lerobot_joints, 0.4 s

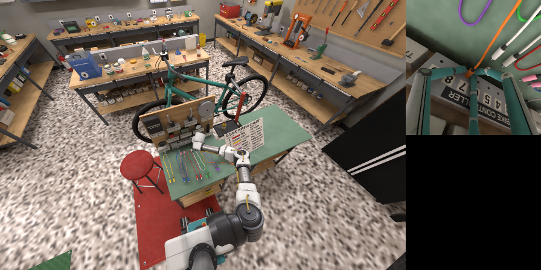R joints 62 31 -88 75 47 -51 -42, 751 -157 42, 48 9 -87, -17 98 0, 14, tips 0 -26 197, 7 3 200, -6 4 199. Torso joints 488. Base. Camera 11 -31 1167, 57 -17 -80, -30 -95 -1
{"j1.pos": 62.3, "j2.pos": 30.5, "j3.pos": -88.0, "j4.pos": 75.4, "j5.pos": 47.3, "j6.pos": -51.4, "j7.pos": -41.7, "grip.pos": 8, "thumb_x.pos": 0.0, "thumb_y.pos": -25.6, "thumb_z.pos": 197.2, "index_x.pos": 6.6, "index_y.pos": 3.3, "index_z.pos": 199.8, "middle_x.pos": -5.5, "middle_y.pos": 4.4, "middle_z.pos": 199.5, "t1.pos": 487.9, "forward.pos": 0.0, "left.pos": 0.0, "turn_left.pos": 0.0}

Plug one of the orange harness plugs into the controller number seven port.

{"j1.pos": 62.8, "j2.pos": 30.8, "j3.pos": -87.8, "j4.pos": 76.4, "j5.pos": 47.4, "j6.pos": -52.4, "j7.pos": -41.4, "grip.pos": 10, "thumb_x.pos": 0.0, "thumb_y.pos": -25.5, "thumb_z.pos": 197.2, "index_x.pos": 5.1, "index_y.pos": 3.5, "index_z.pos": 199.8, "middle_x.pos": -14.4, "middle_y.pos": 2.5, "middle_z.pos": 202.1, "t1.pos": 487.9, "forward.pos": 0.0, "left.pos": 0.0, "turn_left.pos": 0.0}
